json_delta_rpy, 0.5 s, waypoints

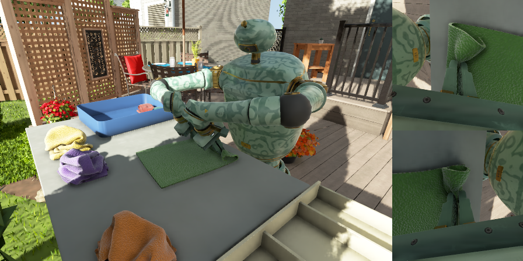R 413 -55 825, -55 12 -83, -83 -14 54, 7. L 423 80 827, -56 3 -83, 82 -11 -56, 5. Base. Camera 975 620 1232, -58 -72 -39, -78 62 1

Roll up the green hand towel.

{"right": {"position": {"x": -1.9, "y": 2.8, "z": 18.0}, "rotation": {"roll": -8.4, "pitch": -3.7, "yaw": -5.3}, "grip": 0.07}, "left": {"position": {"x": -1.1, "y": 0.8, "z": 18.7}, "rotation": {"roll": 2.7, "pitch": -4.5, "yaw": -0.1}, "grip": 0.00}, "base": {"forward": -0.1, "left": -0.1, "turn_left": 0.0}}
